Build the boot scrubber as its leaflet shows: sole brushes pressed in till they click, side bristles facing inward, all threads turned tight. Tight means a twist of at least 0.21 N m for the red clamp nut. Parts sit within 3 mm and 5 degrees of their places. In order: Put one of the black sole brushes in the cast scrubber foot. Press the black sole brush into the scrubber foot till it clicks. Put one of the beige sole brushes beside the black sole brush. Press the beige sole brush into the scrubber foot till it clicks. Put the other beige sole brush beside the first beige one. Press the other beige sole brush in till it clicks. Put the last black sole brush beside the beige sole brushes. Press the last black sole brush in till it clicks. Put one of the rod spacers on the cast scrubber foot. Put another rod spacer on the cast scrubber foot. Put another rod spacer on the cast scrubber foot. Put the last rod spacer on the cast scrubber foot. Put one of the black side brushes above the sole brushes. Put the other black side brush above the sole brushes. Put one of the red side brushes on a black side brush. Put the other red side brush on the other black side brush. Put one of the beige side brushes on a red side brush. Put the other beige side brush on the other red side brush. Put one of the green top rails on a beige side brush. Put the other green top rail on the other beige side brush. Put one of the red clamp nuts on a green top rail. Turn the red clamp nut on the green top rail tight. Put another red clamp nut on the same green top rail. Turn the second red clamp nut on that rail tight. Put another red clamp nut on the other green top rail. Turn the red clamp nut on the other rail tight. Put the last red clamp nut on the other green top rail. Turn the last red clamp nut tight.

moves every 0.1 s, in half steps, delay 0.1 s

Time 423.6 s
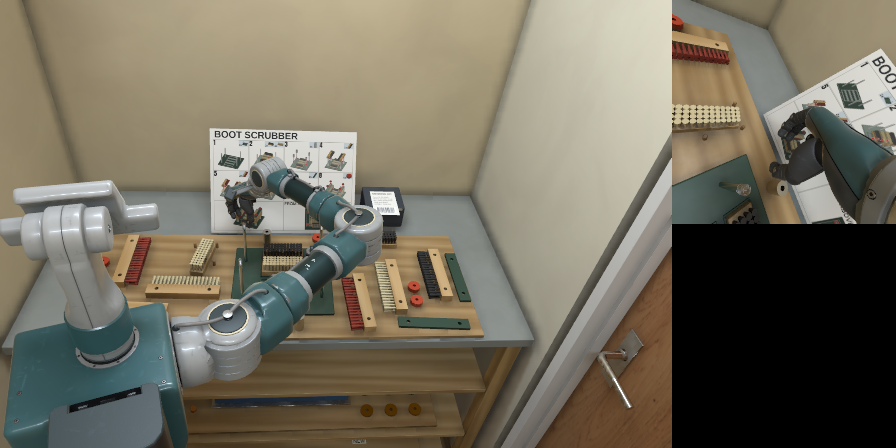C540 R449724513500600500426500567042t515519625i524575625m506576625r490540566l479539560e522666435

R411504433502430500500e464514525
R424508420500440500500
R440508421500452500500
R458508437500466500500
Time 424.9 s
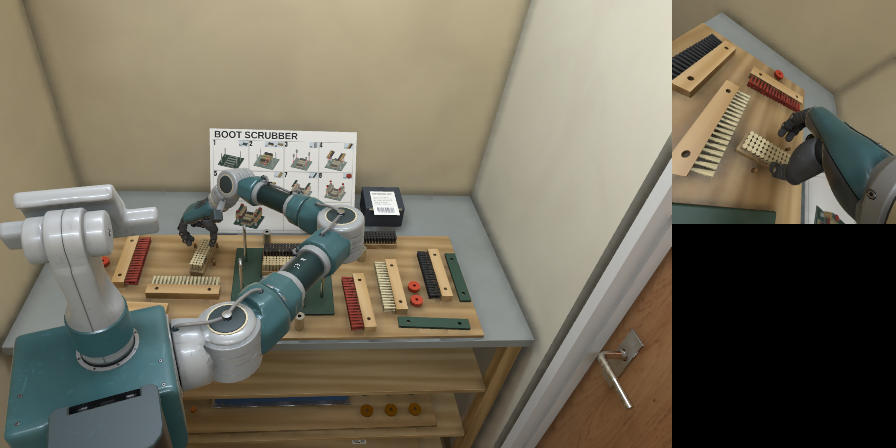C540 R428729493500600501401500514042t515519625i524575625m506576625r490540566l479539560e514671440

R498530498
R498524498500500500500
R498516498
R498508498
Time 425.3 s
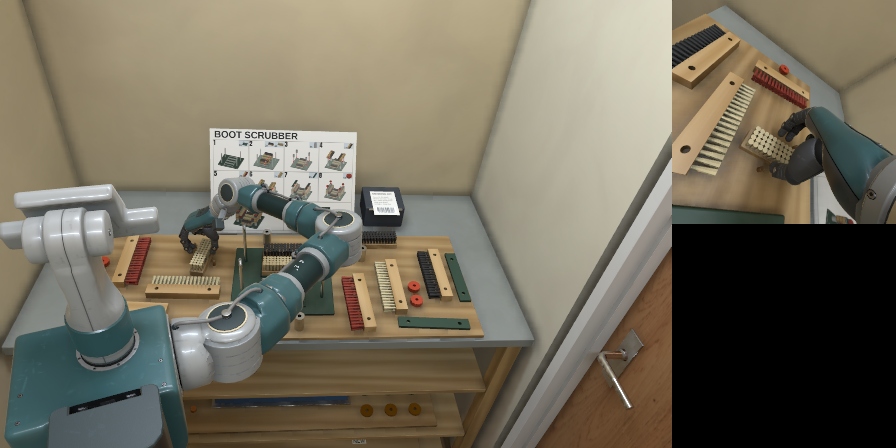C540 R427735493500600500401500513042t515519625i524575625m506576625r490540566l479539560e513674441

hold
R500500496
Rt500504500i500498500m500497500
Rt500506500i500492500m500492500
Ri500490500m500493500
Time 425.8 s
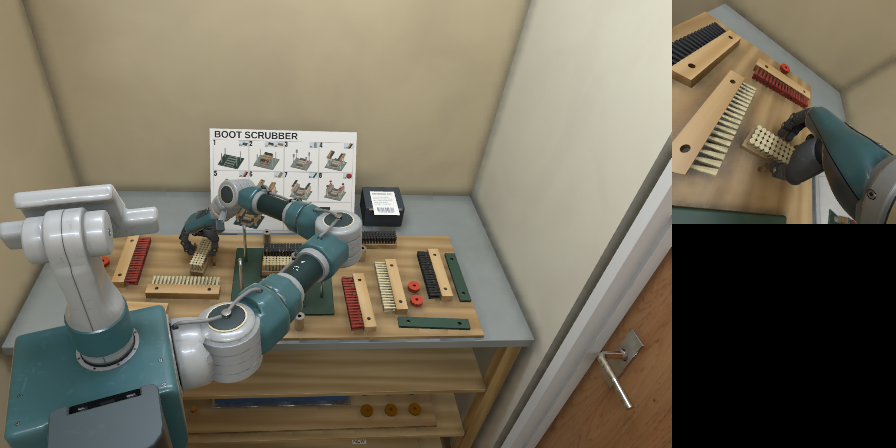C540 R428736493500600500401500513041t515519625i524575625m506575625r490540566l479539560e513674441

Rt500505500i500495500m500495500
Rt500501500i499500500m500499500
Rt502519495i498493498m500492497r500500498l500500499
Rt504535487i498483495m500484493r500500497l500500497
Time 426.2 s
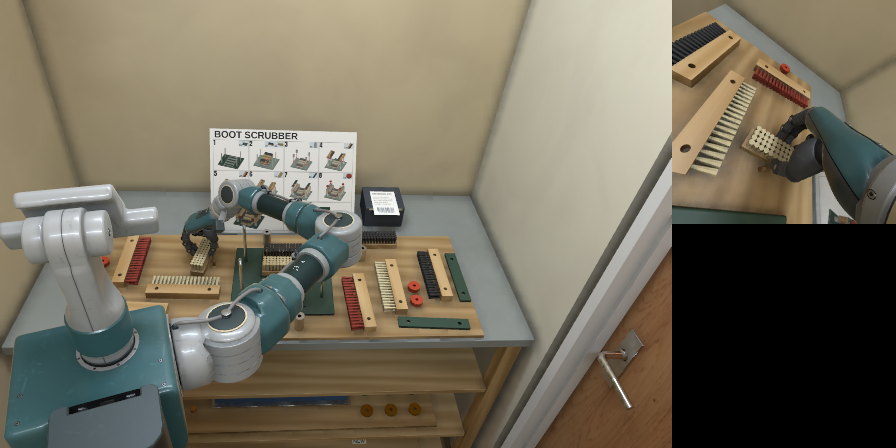C540 R428736493500600500401500513031t515523625i524569626m506569626r490540566l479539560e513674441

R498498498t506545478i497477492m499478490
Rt505543479i497477491m499478490r500500497l501500497
R498490498i497475491m499477490r500500497
R498482498t504540481i498476492m499478490l501501498
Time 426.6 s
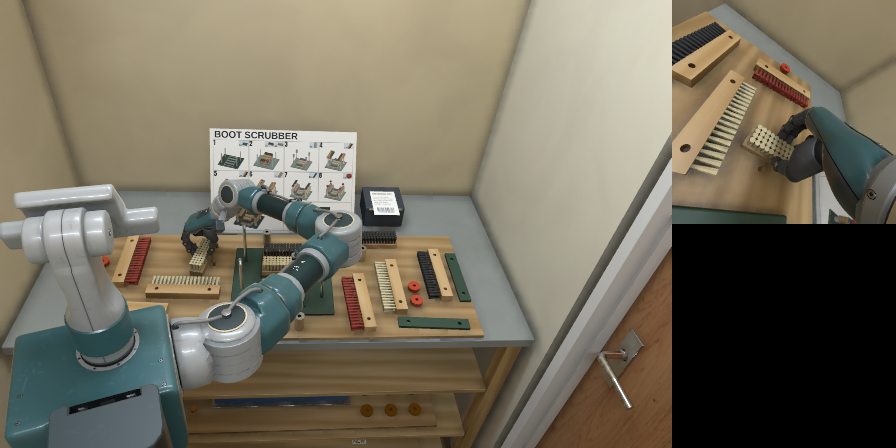C540 R428736493500600500401500513026t515527624i523569625m506568625r490540563l479539557e513674441

R498472496t504537484i498478493m499480492r500500497l500500498e502488500
R498466496t503532488i498483495m499483494l500500498e504482498
R498464498t502527490i498485495m500485494r500501497l500500498
R498468498t502523492i498487496m499487495l500501498
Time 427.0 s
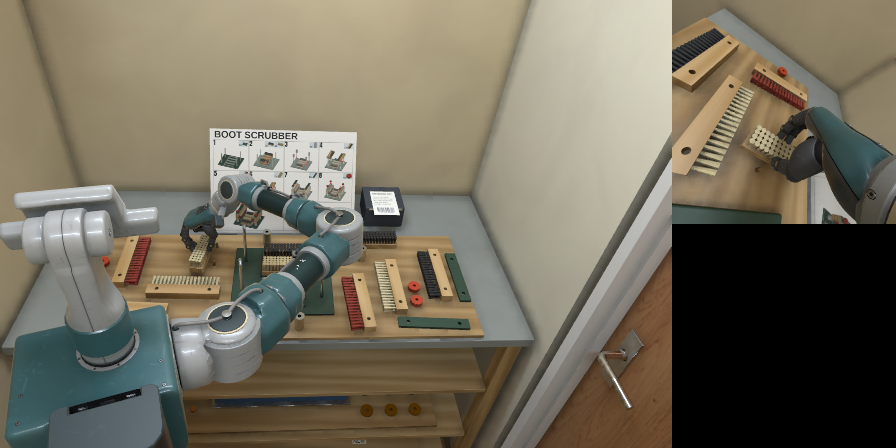C540 R427732493500600501401500513027t515527624i524568625m507568625r490540560l479540554e514672440

R498480498t502520494i498489497m499488496r500501498l500501498
Rt502519494m499489496r500501498
Rt502522494i499488497m499488496l500501499
Rt502525492i499487496m499487495r500501499l500501499
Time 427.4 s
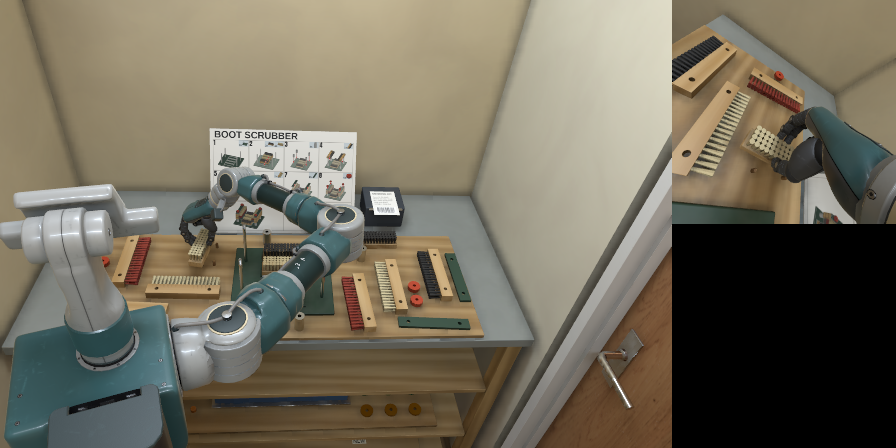C540 R427727493500600500401500513027t515525624i523568625m507568625r490541557l478541552e514670440

R498498496t503532488i498483495m499484494r500502499
R500482496t504535486m499483493
R502452498i498482494
R510420503500508500500
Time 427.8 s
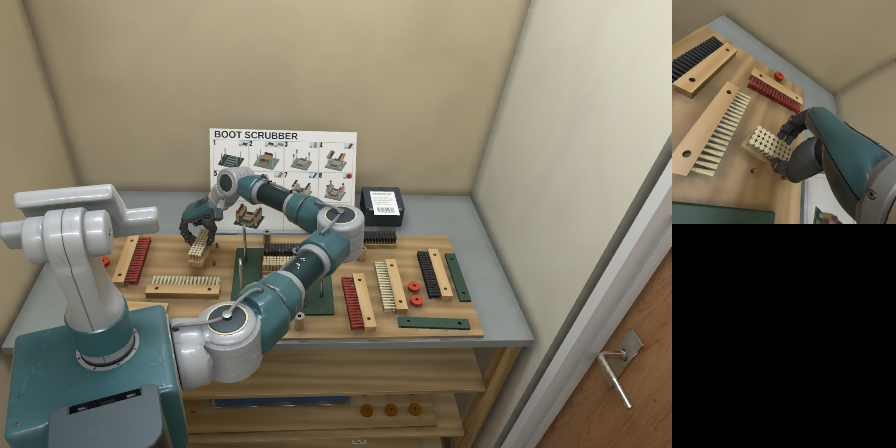C540 R427727493500600500401500513027t515526624i524567625m506568625r490543556l478542551e514670440

R523396510500520500500e519460487
R547390515500536500500t503532488i498484495m500484494e534458476
R569396517500552500500t503529490i498485496m500485495e547462465
R587412510498564500500t503527491i498486496m500486495e558468452
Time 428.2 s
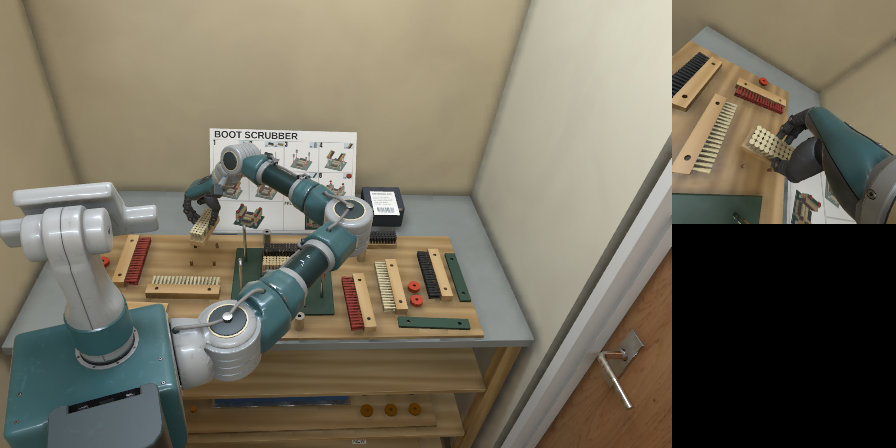C540 R432708495499600501403499526027t515526624i524567625m506568625r490543556l478542551e518663438

R596420501500570500500t502525492i498487496m499487495
R599430483500574498500t502523493i498488497m499488495
R601440465500574498500t502521494i498489497m499489496
R602454447500574500500
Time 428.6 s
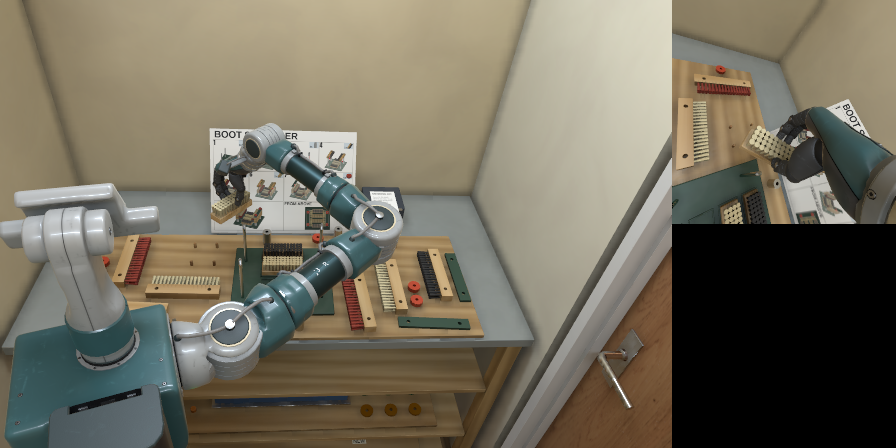C540 R449693496499600500421499562027t515525624i524567625m507568626r490543556l478542551e531658426

R601472433500572500500t502522494
R594500425498566498500t503527491i498487496m499487495
R584534424498558498500t503530490i498485496m499485495
R565568435498546498500t503531489i498485495m499485494
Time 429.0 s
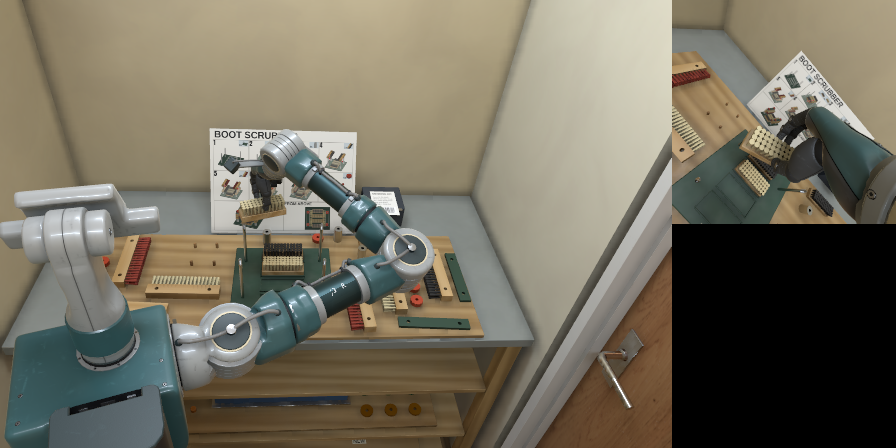C540 R472686483499600500467499594027t515525624i524567625m506568625r490543556l478542551e543662411

R544598449498530498500t503532489i498484495
R524618468498516498500t503531489
R511626481498508500500
R505618490500504500500t503529490i499486496m500486495
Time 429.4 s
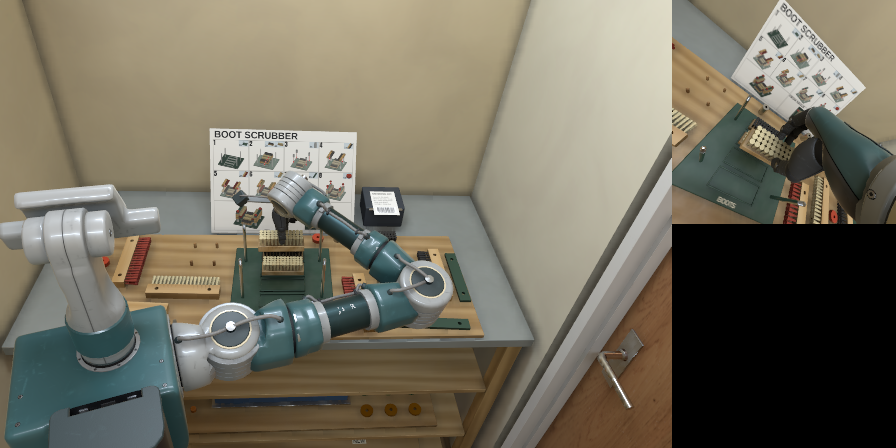C540 R482704473500600500491500600027t515525624i523567625m505567625r490543556l478542551e549668397

R500600494t503528491m500487495
R498576496t502527491i499487496
R498554496t502526492m500488495
R498532496t502525493i499488497
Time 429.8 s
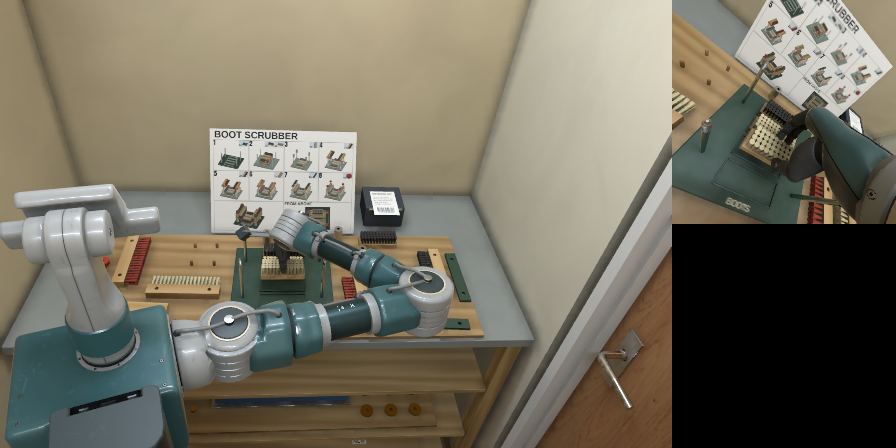C540 R483725472500600500493500600027t515525624i524567625m506567625r490543556l478542551e550668396

R500514496t502524493
Ri499489497m500489496
Rt502523493
hold
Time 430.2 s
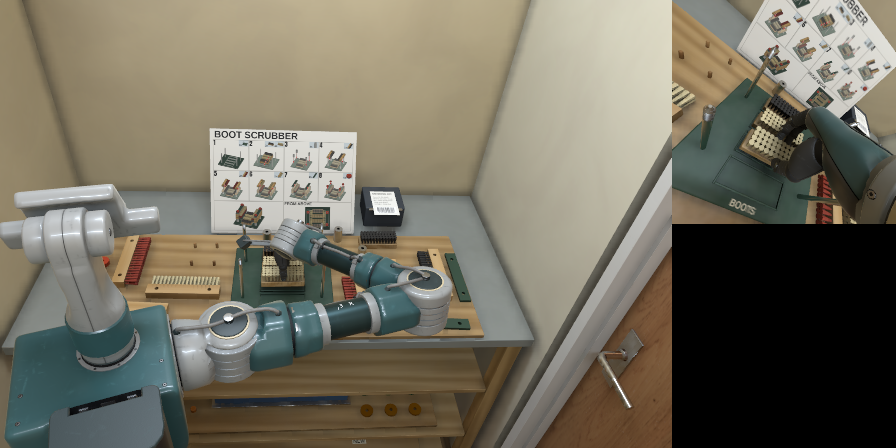C540 R483730472500600500493500600027t515525625i524567625m506567625r490543556l478542551e550668396

R498498498
R498502500500502500500t502524493
R498508500498502502500
R498512500498502502500t502525492m499488495
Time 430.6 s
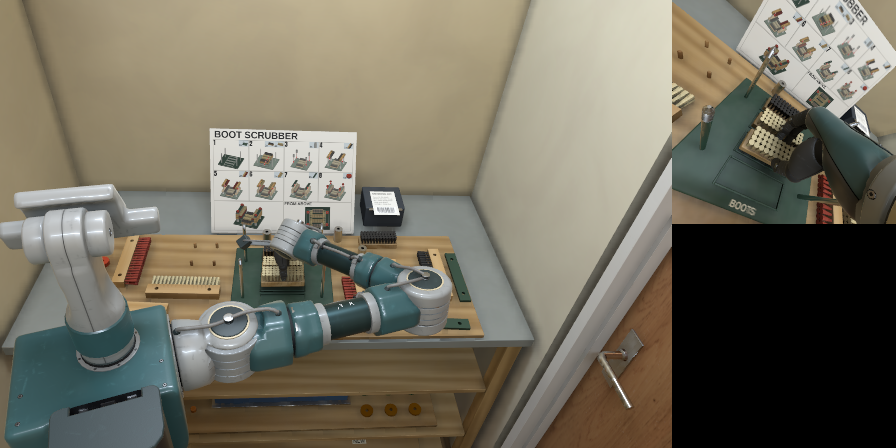C540 R483730472499600500493500600027t515525625i524567625m506567625r490543556l478542551e550668396

R500512498
R500510498
R498508496
R498506498t503526492i498488497
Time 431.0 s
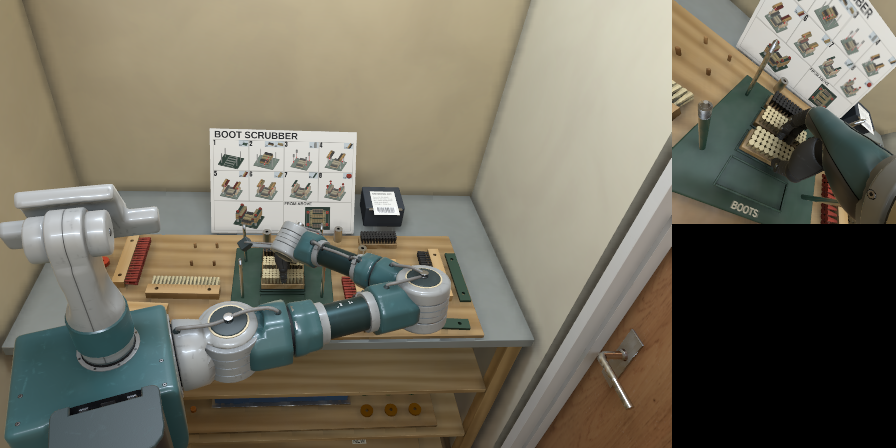C540 R483733472499600499494501600027t515525624i524567625m506567625r490543556l478542551e550668397

R498506498
Ri498488496
hold
hold
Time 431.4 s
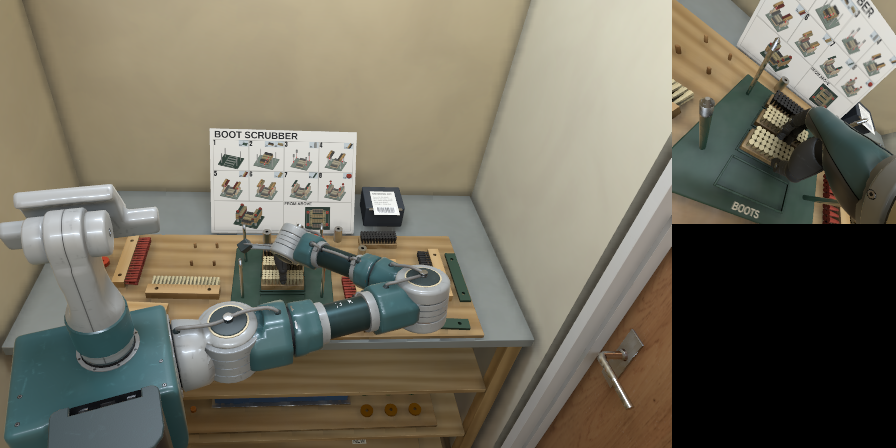C540 R483733472499600499494501600027t515525625i524567625m506567625r490543556l478542551e549668397

Rt502520495i499491498m500491497
Rt500507498i500497499m500497499
Rt500499500i500501500m500501500
Rt500499500i500501500
Rt500499500i500502500m500502500
Rt500498500i500503500m500503500
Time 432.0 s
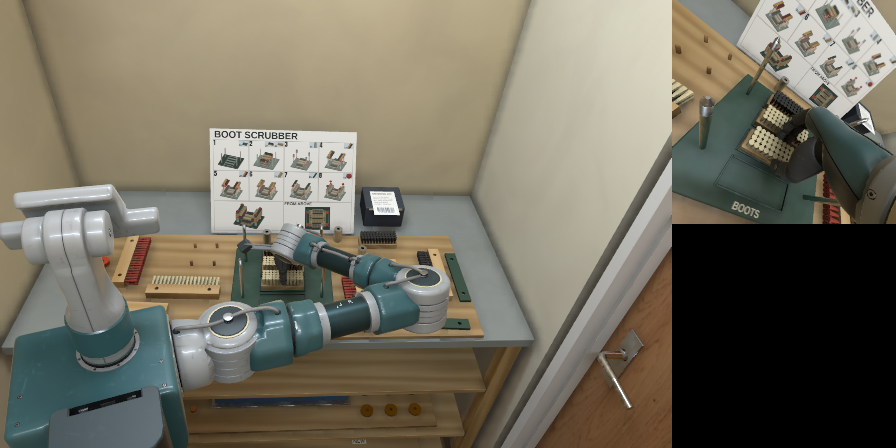C540 R483733472499600499494501600031t515522625i524569625m506568625r490543556l478542551e549668397

Rt500497500i500504500m500505500
Rm500506501
R498498498i500501500m500506501
R498488498m500507501
R498476500t500505500i500497500m500503501r500497510l501497509
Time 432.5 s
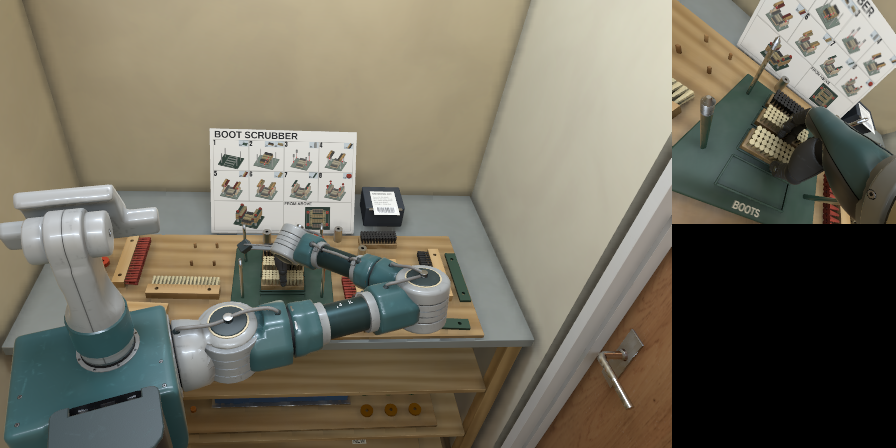C540 R483733472499600499494501600036t515520625i524573625m506569624r490543556l478542551e549668397

R496476498502498498500t501507499i500498500m500498500
R494482496t502521495i499491498m500489497r500498506l501499505
Rt500502500i500498500m500498500r500500503l500500502
Rt500502500i500498500m500499500
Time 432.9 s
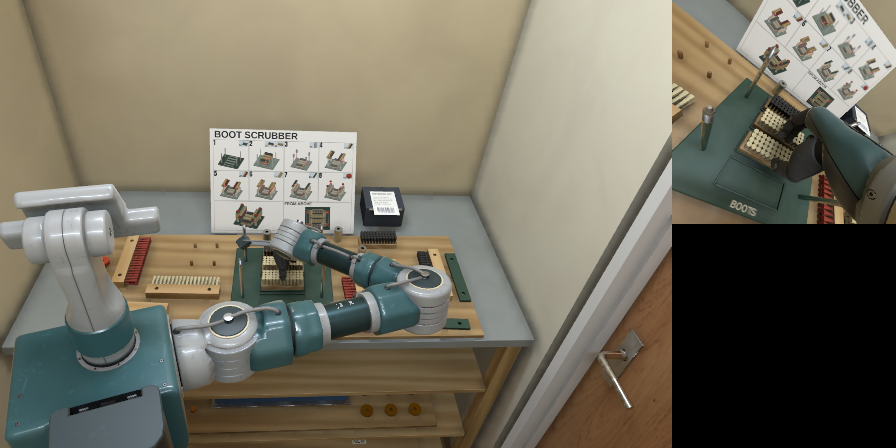C540 R483730472499600500493500600026t516528624i524569625m506570624r490540565l479539559e550668396

Rt499492502i500502501m500502502
Rt500501501i500497501m500497501
Ri500496500m500496500
Rt500504500i500495500m500495500
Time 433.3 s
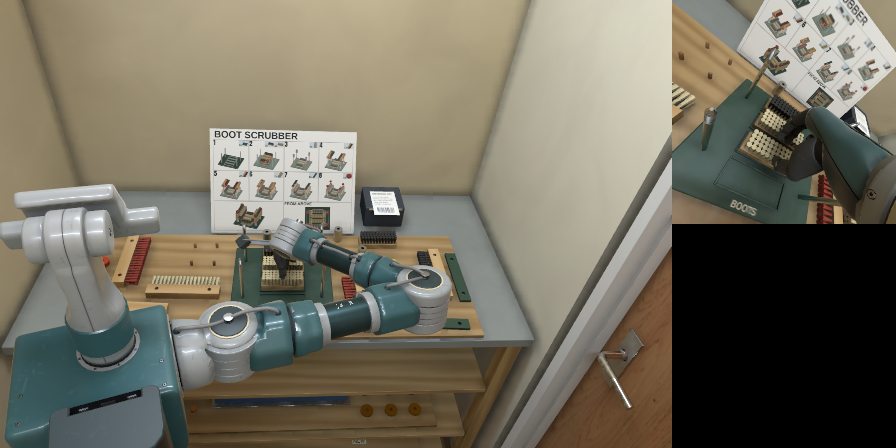C540 R483729472499600500493500600025t515528624i523567625m506568625r490540566l479539559e550668396

Rt500503500i500496500m500495500
Rt500510497i499495498m500496498r500500499l500500499
Rt500501500i500498500m500498500r499500500l500501500
R500502498t501509498i500495499m500496499r500500499l500500499
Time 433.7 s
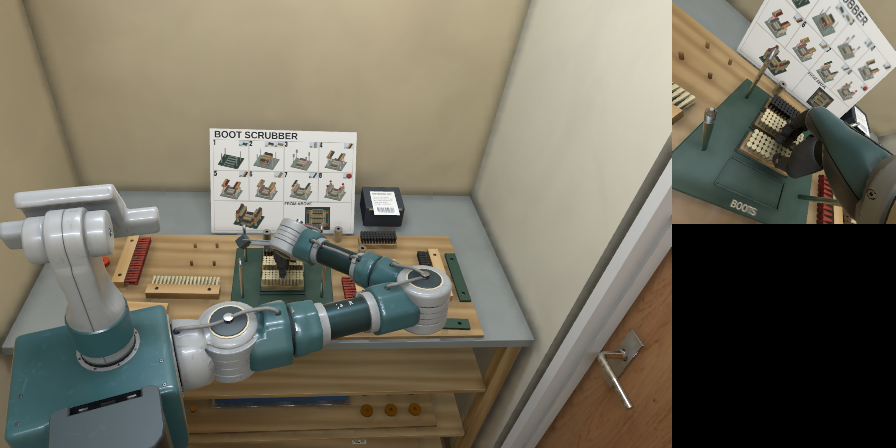C540 R483729472499600500493500600013t515533624i523561625m506562625r490540566l479539559e550668396

R498510498t502517494i499491498m500491497r500500497l500501498
R498516496t500501500i500499500m500499500r500500501l501500500
R498516496t499491502i501505501m500503501
R500518496r500500502l500500502
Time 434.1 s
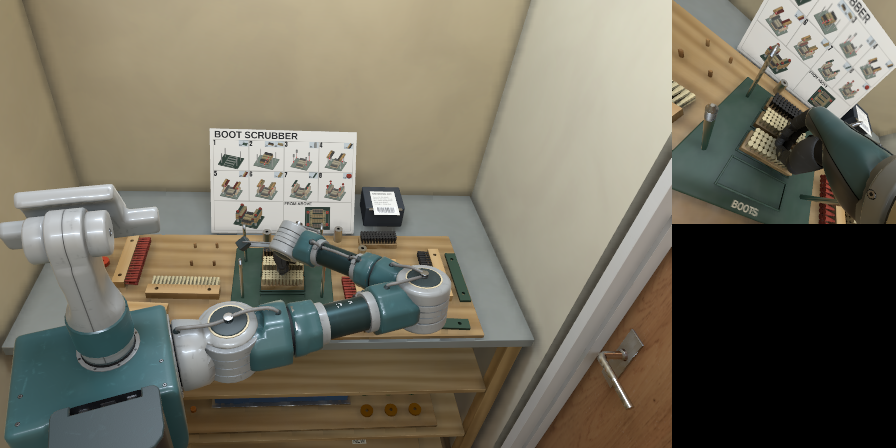C540 R483731472499600500493500600000t516545621i523555624m506556623r490540564l479540558e550668397

R500524496t499490503i501508503m500504502l500500501
R500528496498500498500t499489503i501509503
R500532496t499488504i502510503m501505503
R500532496t499486504i502511503
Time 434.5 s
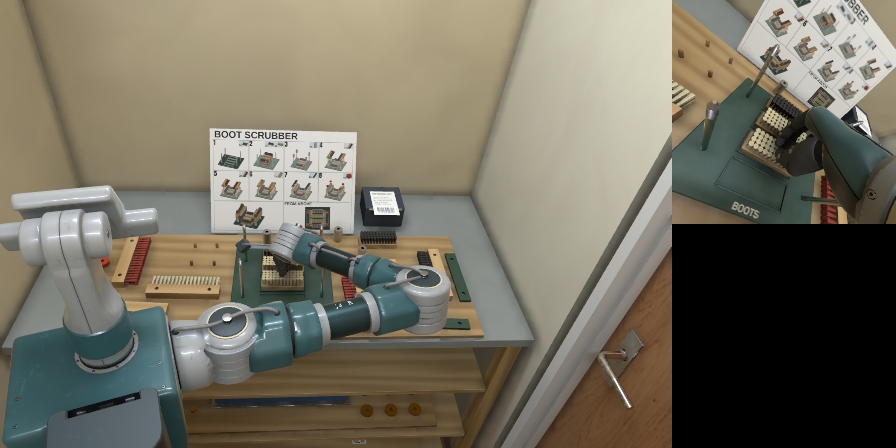C540 R483732472499600501493498600001t516540622i523555624m506558624r490540566l479539560e549668397

Rt499484504i502512503m501506503
R500524498t499482504i502513503
R500510498t498481504i502514503m501507503
R500494496t498479505i502514504
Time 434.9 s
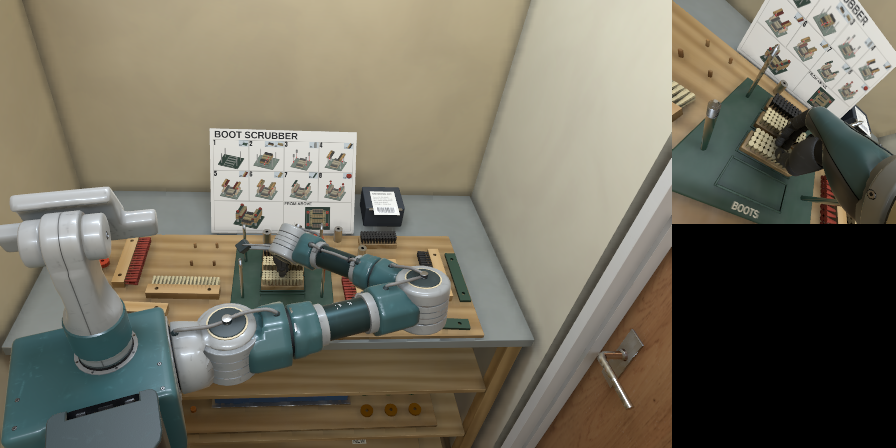C540 R483732472499600502493498600002t516541622i523557624m506558624r490540566l479539560e549668397

R500480496t498481504i502512503m500507503
R498474496t499494501i500499500m500504502
Rt501508498i499492498m500499499
Rt501511498i499491498m500496498
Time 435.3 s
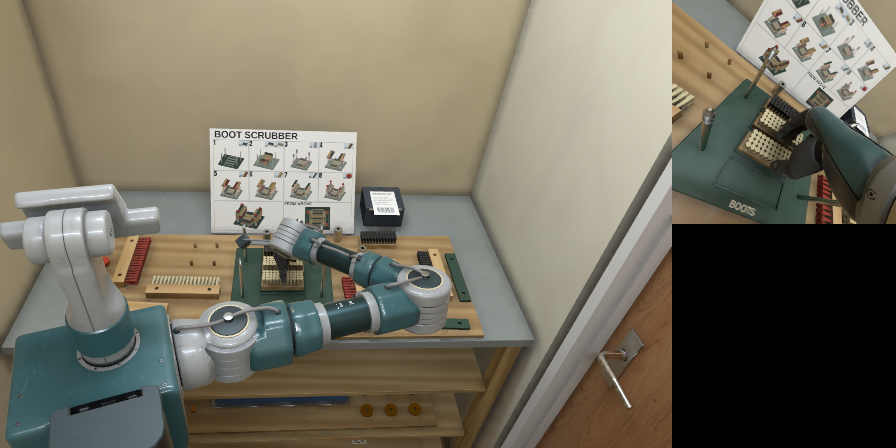C540 R483729472500600500493500600032t514520627i525570627m507566627r490540566l479539560e550668396

Rt501509498
Rm499497499
R498494498t500498500i500503500m500503500
R500470500t500491500i500509500m500509500
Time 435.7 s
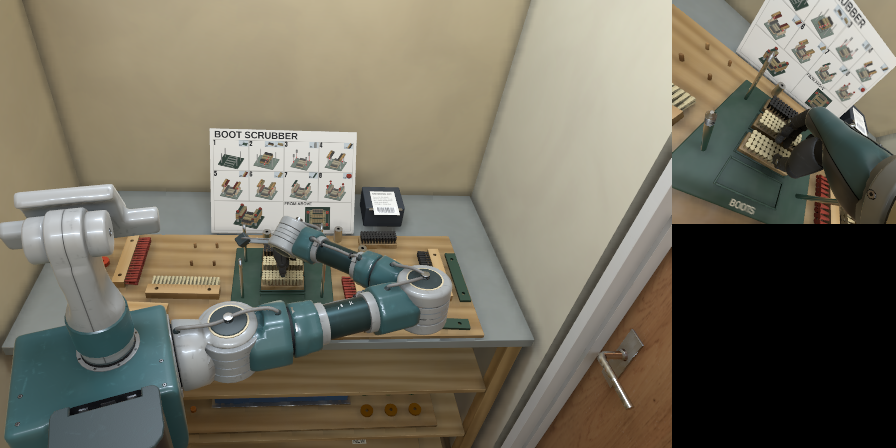C540 R483728472500600500493500600015t515532624i524561625m507562625r490540566l479539560e550668396

R506442502t500487500i500513500m500513500
R521414514
R538404527
R559412542
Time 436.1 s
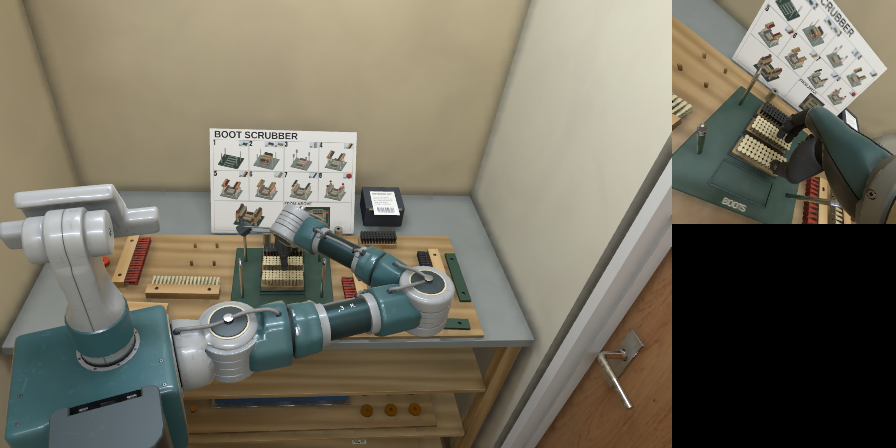C540 R485718473500600500493500600038t515520624i524573625m506574625r490540566l479539560e550668395

R574430554
R588452560
R592470565
R595490567
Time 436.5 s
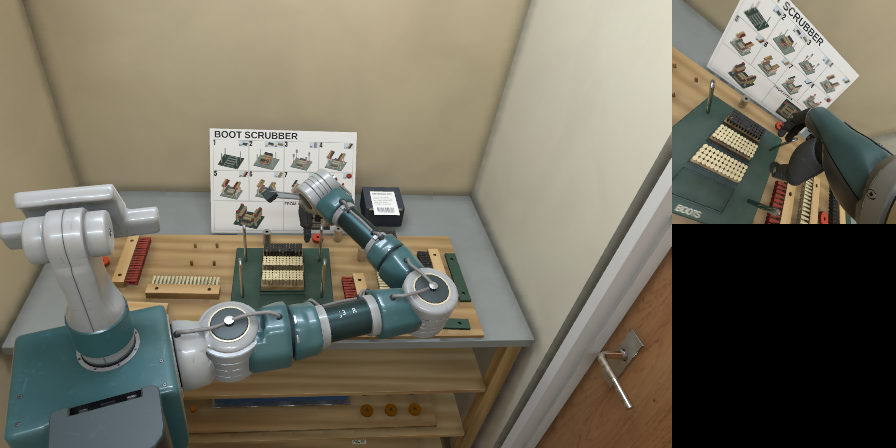C540 R499703483500600500493500600041t515518624i524575625m506575625r490540566l479539560e551667394

R595502569
R595514567
R593522567
R592534565
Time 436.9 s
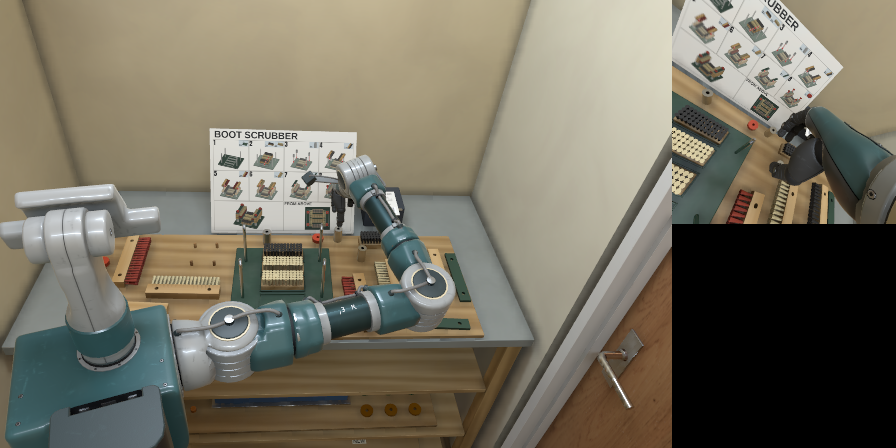C540 R519703498500600499493501600041t515518624i524575625m506575625r490540566l479539560e549667397

R590542563
R586554560
R578564554
R559568542
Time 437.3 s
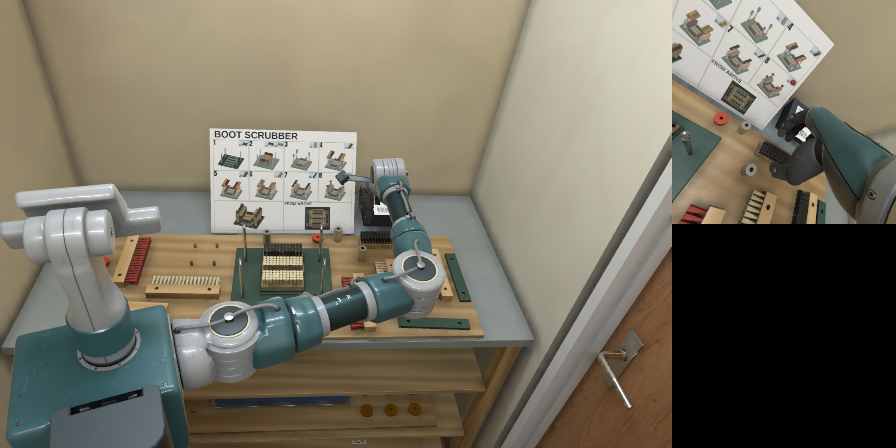C540 R538711511499600499493500600041t515518624i524575625m506575625r490540566l479539560e546667405

R542564529e479504539
R523552514e486504527
R510538505e491504517
R500520498e495504510
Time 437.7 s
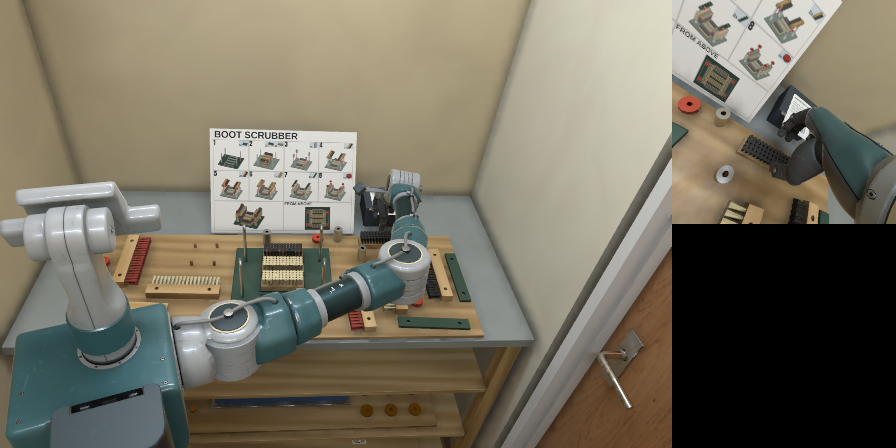C540 R548724518500600500493500600041t515518624i524575625m506575625r490540566l479539560e542668413

R498504498502500500500
hold
hold
hold
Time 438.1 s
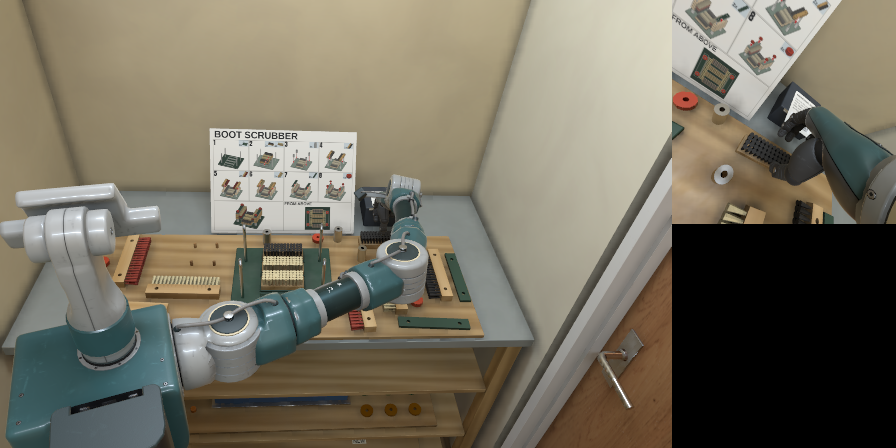C540 R548727518500600501493499600041t515518624i524575625m506575625r490540566l479539560e542668413

hold
hold
R496498496
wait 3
R498512498500498500500
R498528498500496500500
R500536498
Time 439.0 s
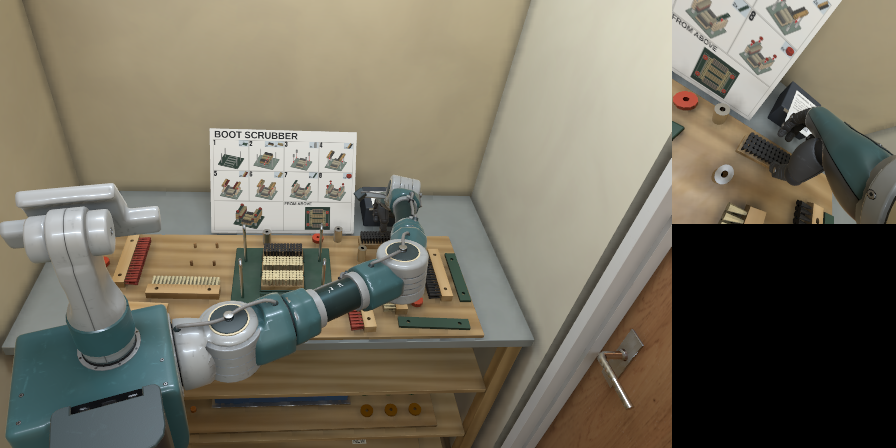C540 R548728518500600501493499600041t515518624i524575625m506575625r490540566l479539560e541668413

R500530498
R498522498
R496516496
R496508496
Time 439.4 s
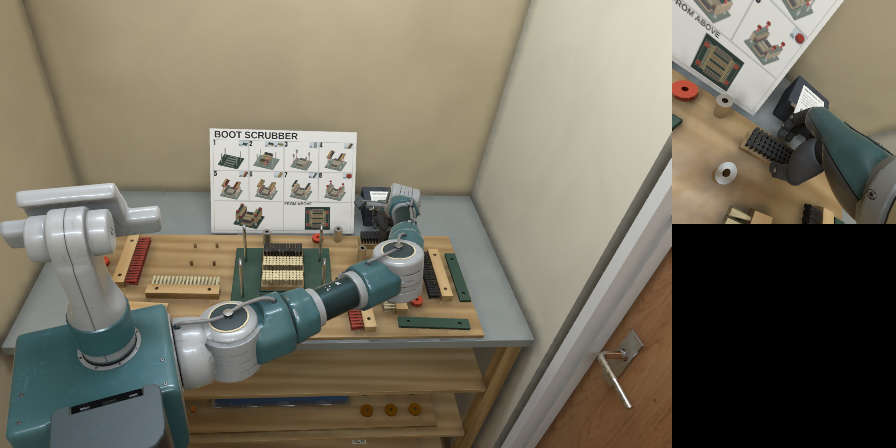C540 R549735519500600500491500600041t515518624i524575625m506575625r490540566l479539560e540670415

hold
hold
Rt500503500i500497500m500497500
Rt500506500i500495500m500495500
Ri500495500m500495500
